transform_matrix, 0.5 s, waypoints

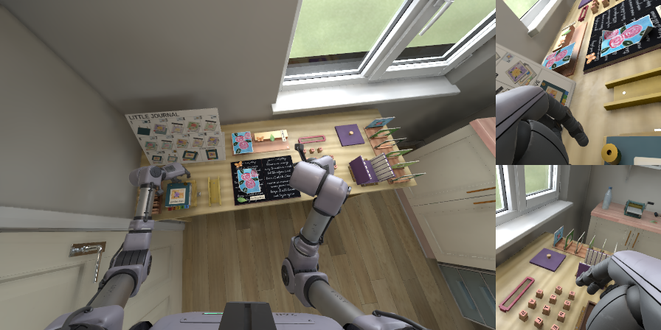R 454 -232 1151, 42 8 -90, 18 -98 0, 96, tips 15 -12 123, 26 105 124, 5 106 125, -16 106 122, -40 102 103. L 470 341 887, 0 0 -100, -64 77 0, 17, tips 14 -24 124, 22 -67 125, 5 -44 73, -11 -40 66, -27 -38 59. Base. Camera 216 1 1722, 37 0 -93, 1 -100 0
right matrix: 0.889 0.181 0.421 0.454 0.163 -0.984 0.078 -0.232 0.428 -0.001 -0.904 1.151; gripper: 0.096; thumb: 0.015 -0.012 0.123; index: 0.026 0.105 0.124; middle: 0.005 0.106 0.125; ring: -0.016 0.106 0.122; little: -0.040 0.102 0.103
left matrix: -0.768 -0.640 0.001 0.470 -0.640 0.768 -0.001 0.341 0.000 -0.001 -1.000 0.887; gripper: 0.017; thumb: 0.014 -0.024 0.124; index: 0.022 -0.067 0.125; middle: 0.005 -0.044 0.073; ring: -0.011 -0.040 0.066; little: -0.027 -0.038 0.059
base: 0.000 0.000 0.000

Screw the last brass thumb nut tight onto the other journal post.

right matrix: 0.889 0.181 0.421 0.455 0.163 -0.983 0.079 -0.232 0.428 -0.001 -0.904 1.152
left matrix: -0.798 -0.603 -0.001 0.507 -0.603 0.798 0.001 0.347 0.000 0.002 -1.000 0.843; gripper: 0.016; thumb: 0.015 -0.024 0.124; index: 0.022 -0.067 0.126; middle: 0.005 -0.044 0.074; little: -0.027 -0.038 0.060
